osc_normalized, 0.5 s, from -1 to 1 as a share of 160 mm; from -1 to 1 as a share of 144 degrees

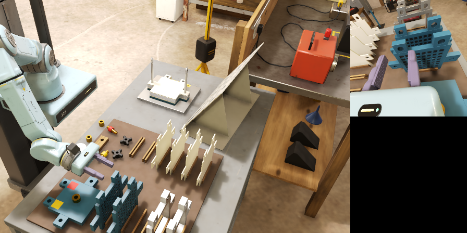R 598 -364 155, 98 1 -21, 1 -100 0, 42. Base. Camera 1027 -869 962, -28 69 -66, 91 40 4

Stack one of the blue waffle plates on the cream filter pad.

[0.008, 0.005, 0.000, 0.000, 0.000, 0.000, -0.16, 0.000, 0.000, 0.000]
